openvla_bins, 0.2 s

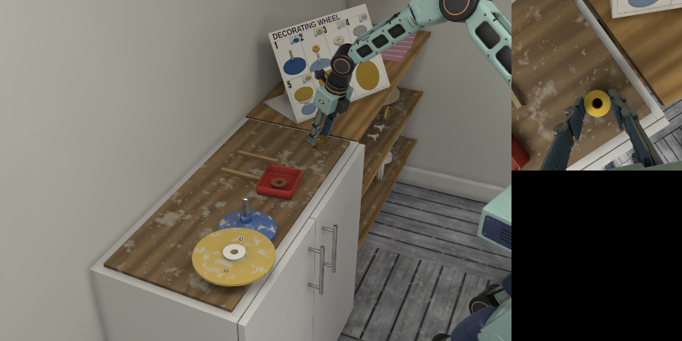R 190 -107 1853, -17 67 72, 73 -41 55, 42. Camera 1018, -4 -83 -56

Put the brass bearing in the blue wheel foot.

115 131 103 128 125 126 61
